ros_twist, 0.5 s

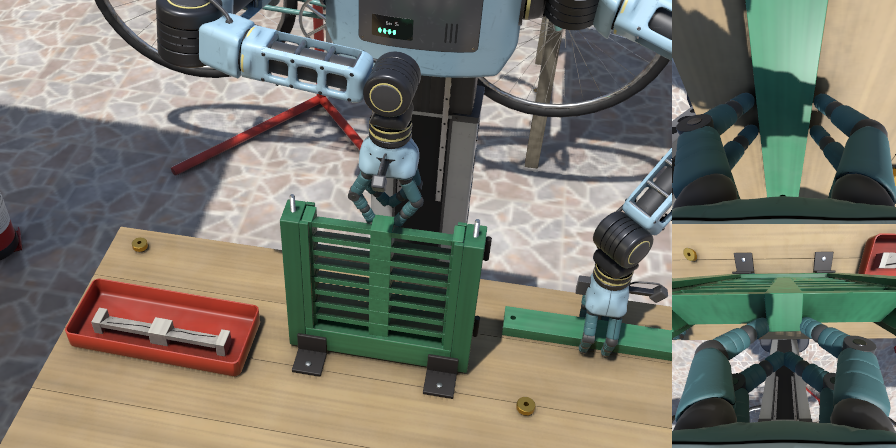R 398 4 1062, 3 0 -100, 0 -100 0, 25, tips 18 -20 130, 19 21 131, -19 5 126, -19 -5 126. L 328 358 779, 0 -1 -100, 100 1 0, 56, tips 18 36 131, 19 -36 131, -19 -36 131, -19 36 131. Base. Camera 1379 158 1987, -70 -17 -69, -22 98 -2

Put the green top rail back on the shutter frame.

right_twist: {linear: {x: 0.001, y: 0.000, z: 0.003}, angular: {x: 0.00, y: 0.00, z: 0.00}}
right_gripper: {position: 0.040}
right_thumb: {thumb_x: 0.000, thumb_y: -0.059, thumb_z: 0.017}
right_index: {index_x: 0.002, index_y: 0.082, index_z: 0.032}
right_middle: {middle_x: 0.000, middle_y: 0.056, middle_z: 0.023}
right_ring: {ring_x: 0.000, ring_y: -0.057, ring_z: 0.023}
left_twist: {linear: {x: 0.000, y: 0.002, z: 0.000}, angular: {x: 0.00, y: 0.00, z: 0.00}}
left_gripper: {position: 0.031}
left_thumb: {thumb_x: 0.000, thumb_y: -0.013, thumb_z: -0.003}
left_index: {index_x: 0.000, index_y: 0.019, index_z: -0.003}
left_middle: {middle_x: 0.000, middle_y: 0.018, middle_z: -0.003}
left_ring: {ring_x: 0.000, ring_y: -0.018, ring_z: -0.003}
cmd_vel: {linear: {x: 0.000, y: 0.000}, angular: {z: 0.000}}
